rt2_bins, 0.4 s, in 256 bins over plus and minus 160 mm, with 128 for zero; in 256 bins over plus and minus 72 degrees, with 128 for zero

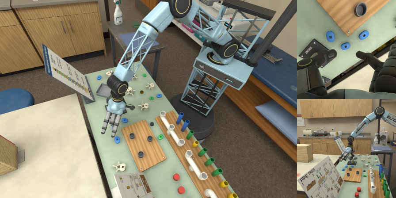R 799 -279 103, 14 2 -99, 92 37 14, 55, tips 0 -40 164, 30 124 157, 0 38 165, -30 124 157. Base. Camera 1106 129 934, -53 -34 -78, -62 78 8

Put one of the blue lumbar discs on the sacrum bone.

0 158 157 117 122 126 176 162 128 128 128 128 128 128 128 128 128 128 128 128 128 128 128
